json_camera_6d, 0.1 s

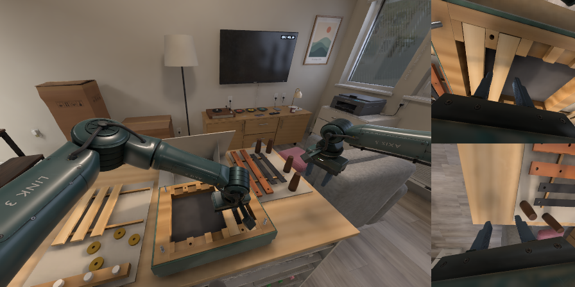R 382 130 545, 12 80 58, -49 -46 74, 50. L 39 235 515, -7 67 74, -97 13 -21, 44. Base. Camera 583, 0 -86 -52
{"right": {"position": [0.382, 0.130, 0.545], "rotation": [-0.861, 0.377, -0.340, -0.493, -0.461, 0.738], "gripper": 0.050}, "left": {"position": [0.039, 0.235, 0.515], "rotation": [0.237, 0.730, -0.641, -0.969, 0.130, -0.210], "gripper": 0.044}, "base": [0.000, 0.000, 0.000]}

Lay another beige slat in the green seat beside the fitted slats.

{"right": {"position": [0.381, 0.130, 0.545], "rotation": [-0.860, 0.380, -0.340, -0.495, -0.460, 0.737], "gripper": 0.050}, "left": {"position": [-0.009, 0.227, 0.513], "rotation": [0.238, 0.729, -0.642, -0.969, 0.129, -0.212], "gripper": 0.048}, "base": [0.000, 0.000, 0.000]}
